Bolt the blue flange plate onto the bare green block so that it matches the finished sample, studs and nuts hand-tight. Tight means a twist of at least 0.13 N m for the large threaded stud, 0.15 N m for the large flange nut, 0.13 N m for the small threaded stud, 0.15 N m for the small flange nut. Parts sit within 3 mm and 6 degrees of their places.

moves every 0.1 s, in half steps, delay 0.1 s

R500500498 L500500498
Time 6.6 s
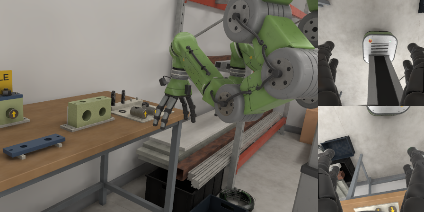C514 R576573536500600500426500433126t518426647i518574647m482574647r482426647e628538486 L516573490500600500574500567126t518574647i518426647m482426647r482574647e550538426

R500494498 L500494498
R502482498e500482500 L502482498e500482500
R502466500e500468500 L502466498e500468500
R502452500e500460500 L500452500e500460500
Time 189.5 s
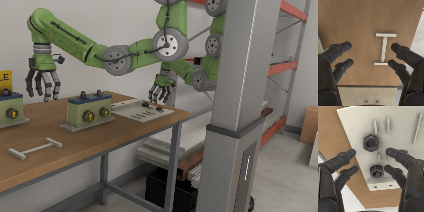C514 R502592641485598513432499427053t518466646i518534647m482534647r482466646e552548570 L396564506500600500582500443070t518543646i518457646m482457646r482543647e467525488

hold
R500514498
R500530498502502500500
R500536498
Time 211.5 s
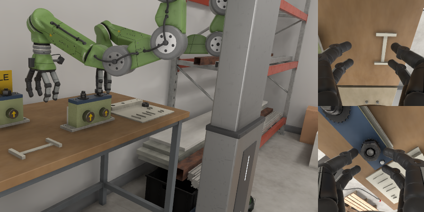C514 R438568571500600500467500594043t519470646i518529647m482529646r482471646e515511564 L396564506500600500582500443070t518543646i518457646m482457646r482543647e467525488

hold
R504498499500504500500t500505500i500495500m500495500r500505500
R504498499500510500500t500511500i500489500m500490500r500510500
R505498497500526500500t500504499i500494499m500494499r500506499
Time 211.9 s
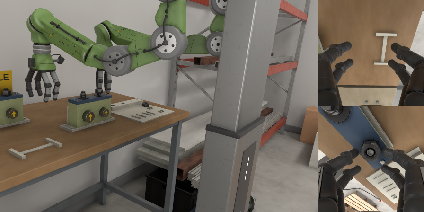C514 R438568571500600500469500595038t519473646i518527647m482527647r482473647e515511564 L396564506500600500582500443070t518543646i518457646m482457646r482543647e467525488

R504500493500548500500t500511496i500482494m500482494r500518494
R503500488500578500500t500521491i500468485m500471486r500529486
R501498486500600500500t500526489i500464482m500468483r500532483
R497498483500612500500t500525489m500480489r500520489
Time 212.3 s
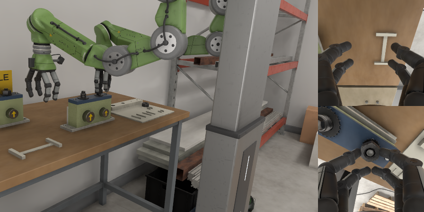C514 R438568569500600500513500599028t519477646i518521645m482505639r482494639e515513563 L396564506500600500582500443070t518543646i518457646m482457646r482543647e467525488

R495498485500614502500t500529488i500463482m500480490r500520490
R492498488500616500500
R490498492500614500500i500462481
R487498493500614500500t500525489i500463481m500482490r500518490
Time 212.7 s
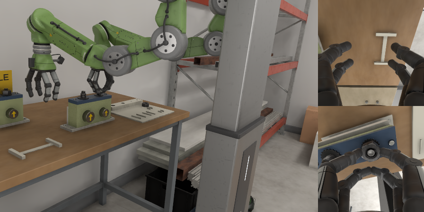C514 R436568566500600499582500557027t519479645i518522646m482505641r482495641e513517562 L396564506500600500582500443070t518543646i518457646m482457646r482543647e467525488

R486498497500614500500t500522491i500465484m500484492r500516492
R486498499500616500500t500520492i500468486m500487493r500513493
R487498503500616500500t500519493i500470487m500488494r500512494
R488498508500614500500t500518493i500471488m500490495r500510495
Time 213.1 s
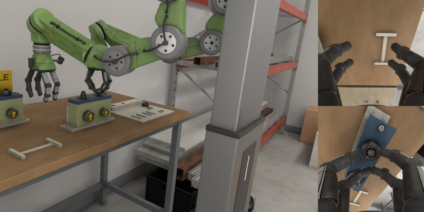C514 R433568566500600500597500476027t518479646i518522646m482505641r482495641e509519562 L396564506500600500582500443070t518543646i518457646m482457646r482543647e467525488

R490500510500614500500i500472488m500491495r500509495
R491498512500614500500t500517494i500474490m500492496r500508496
R495498515500616500500
R499500516500616500500m500493496r500508496
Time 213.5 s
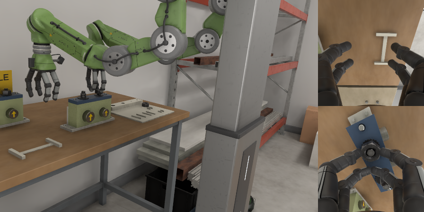C514 R430568568500600499547499412028t518478646i518522646m482506641r482494641e506521563 L396564506500600500582500443070t518543646i518457646m482457646r482543647e467525488

R501500516500616500500t500516494i500475491m500493497r500507497
R504500517500614500500i500476491
R509500516500614500500i500477491m500494497r500506497
R513500515500616500500
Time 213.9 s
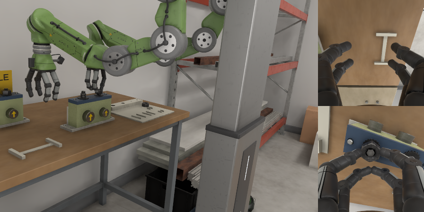C514 R430568571500600500465500406028t518478646i518522646m482506641r482494641e505523564 L396564506500600500582500443070t518543646i518457646m482457646r482543647e468525488

R516500514500614500500
R518500510500614500500t500515494r500505497
R519500506500614500500
R520500504500614500500t501515495i499477492m500495498r500505498
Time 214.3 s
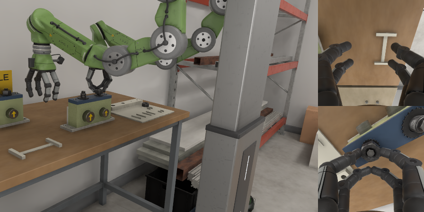C514 R432569574500600500407500464028t518478646i518522646m482506641r482494641e506526565 L396564506500600500582500443070t518543646i518457646m482457646r482543647e467525488

R520500500500614500500t501516494i499476491m500494497r500506497
R519500496500614500500i499475490m500493497r500508497
R520500494498612500500
R516500493498596500500
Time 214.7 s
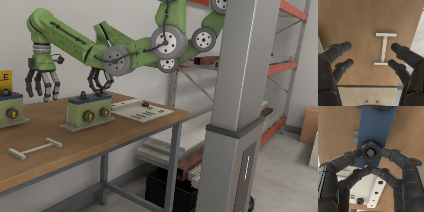C514 R436569574500600500411500545028t519478646i518522646m482506641r482494641e509530565 L396564506500600500582500443070t518543646i518457646m482457646r482543647e467525488

R511500494500574498500i499476491r500507497
R507498495500542498500
hold
R504500501500502500500
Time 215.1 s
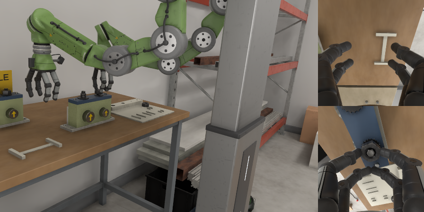C514 R437569572500600500440500580028t519478646i518522646m482506641r482494642e510532565 L396564506500600500582500443070t518543646i518457646m482457646r482543647e467525488

hold
R504498501
Rt500515495i499477491m500494497r500506497
Rt500512496i499482494m500495498r500504498
R502500500500496500500t500504499i500494498m500498499r500501499
R502500502500490500500t500499500i500501500m500501500r500499500
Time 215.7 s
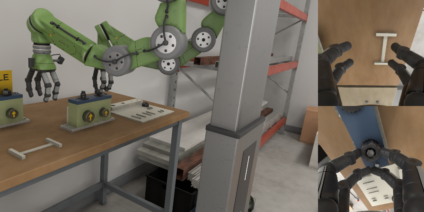C514 R437569573500600500439500580028t519478646i518522646m482506642r482494642e510532565 L396564506500600500582500443070t518543646i518457646m482457646r482543647e467525488

R501498504500474500500t500499500i500501500r500499500
R499498506500452502500t500499500i500501500m500502500r500499500
R494500507500422502500t500498500i500502500m500502500r500498500
R490500508500398500500t500495500i500505500m500509502r500492502
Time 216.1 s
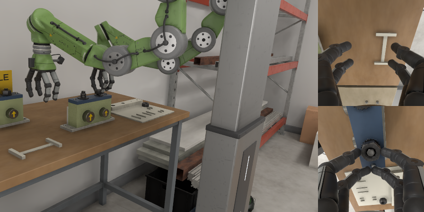C514 R437569573500600500421500561033t519475646i518525647m482508642r482492642e510531565 L396564506500600500582500443070t518543646i518457646m482457646r482543647e467525488

R487498505500388500500t500492500i500507500m500516504r500483504
R485496501500386500500t500494500i500506500m500517504r500483504
R486496499500384502500t500499500i500502500m500513502r500487502
R487498495500386502500t500502500i500499500m500507501r500493501
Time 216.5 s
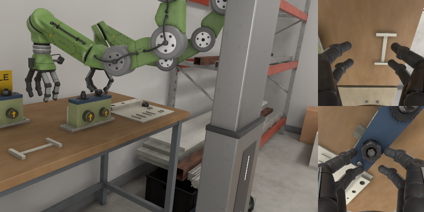C514 R433569574501600500401501483048t519468647i518532647m482524646r482476646e507528566 L396564506500600500582500443070t518543646i518457646m482457646r482543647e467525488

R490498492500386502500i500498500m500504501r500496501
R490498488500386502500
R493498486502386500500
R497498485502386500500
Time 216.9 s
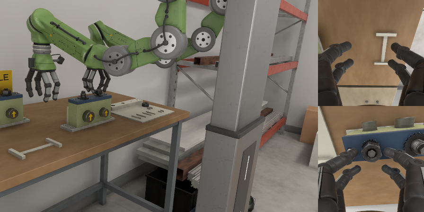C514 R430569572500600499447500415044t519470647i518530647m482529647r482471647e505525565 L396564506500600500582500443070t518543646i518457646m482457646r482543647e467525488

R501498484500386502500
R503498484500386502500
R508498483500386500500
R511498486500386500500
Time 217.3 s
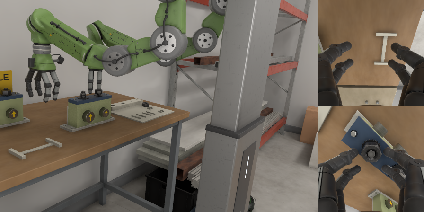C514 R430569569500600500528500404044t519470647i518530647m482529647r482471647e505523564 L396564506500600500582500443070t518543646i518457646m482457646r482543647e467525488

R515500487500386500500
R515498489500386500500
R518498492500384500500
R519498496500384502500
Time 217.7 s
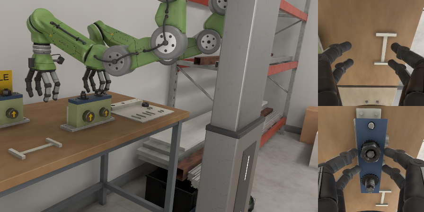C514 R432569566500600500590500457044t519470647i518530647m482529647r482471647e507521562 L396564506500600500582500443070t518543646i518457646m482457646r482543647e467525488

R520500500500386500500
R520498502500386500500
R519498506500386500500
R518498510500386500500
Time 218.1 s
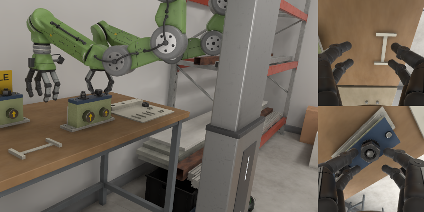C514 R436569566500600500592500539044t519470647i518530647m482529647r482471647e511520562 L396564506500600500582500443070t518543646i518457646m482457646r482543647e467525488

R516500514500386500500
R511500515500386500500
R509498516500386500500
R506498518500388502500
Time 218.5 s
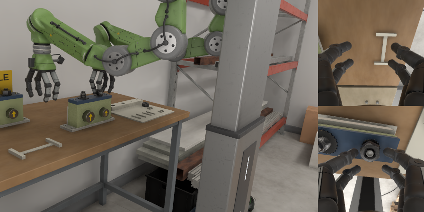C514 R438569568500600500532500595044t519470647i518530647m482529647r482471647e514517563 L396564506500600500582500443070t518543646i518457646m482457646r482543647e467525488

R503498515500404502500
R502498511500426500500
R503498507500458500500
hold
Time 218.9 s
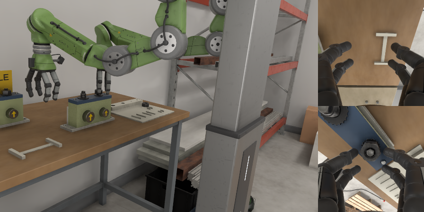C514 R438569571500600500470500595044t519470647i518530647m482529647r482471647e515514564 L396564506500600500582500443070t518543646i518457646m482457646r482543647e467525488

hold
hold
R502498500500504500500t500506500i500494500m500494500r500505500
R502498498500510500500t500511500i500489500m500490500
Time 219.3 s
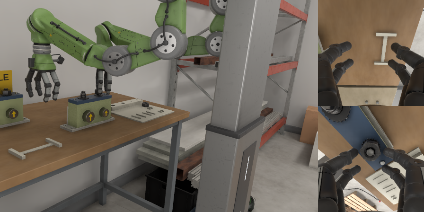C514 R438569571500600500468500595044t519470647i518530647m482529647r482471647e515514564 L396564506500600500582500443070t518543646i518457646m482457646r482543647e467525488

R503498497500526500500t500507500m500495500r500505500
R504500493500548500500t500499500i500499500m500495500r500505500
R503500488500578500500m500497500r500505500
R501500486500600500500t500509498i500490497m500491498r500508498
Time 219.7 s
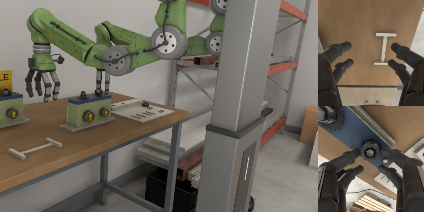C514 R438569570500600500494500600034t519474647i518524647m482521647r482478647e515515564 L396564506500600500582500443070t518543646i518457646m482457646r482543647e467525488

R499500485500612500500t500521493i500474490m500477490r500522491
R495498485500616500500t500530487i500461481m500467481r500533482
R493498486500614500500t500529487i500460479m500473484r500528484
R490498490500614500500t500526489i500462482m500483491r500517491
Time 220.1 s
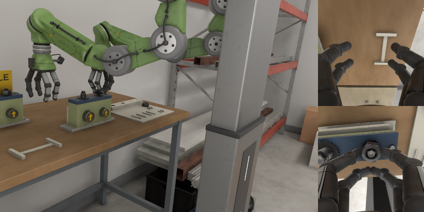C514 R437569567500600500569500573029t519478646i518523647m482504640r482494641e514518562 L396564506500600500582500443070t518543646i518457646m482457646r482543647e467525488

R489498494500614500500t500523491i500465485m500486494r500514494
R487498495500616500500t500521492i500468486m500489495r500512495
R486498499500614500500t500520493i500470488m500491496r500510496
R487498503500614502500t500518494i500473490m500493497r500508497
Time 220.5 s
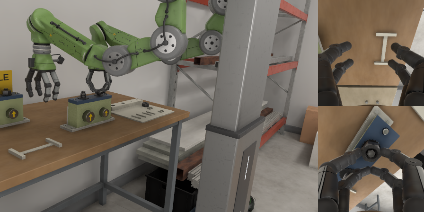C514 R434569565500600500600500497029t519478646i518523647m482504641r482493642e510521562 L396564506500600500582500443070t518543646i518457646m482457646r482543647e467525488

R488498508500614500500t500517494i500475491m500495498r500506497
R490498510500616500500t500516495i500478492m500497499r500504498
R491498512500616500500t500514495i500480493m500498499r500502499
R495498515500616500500t500513496i500481494m500499500r500501500
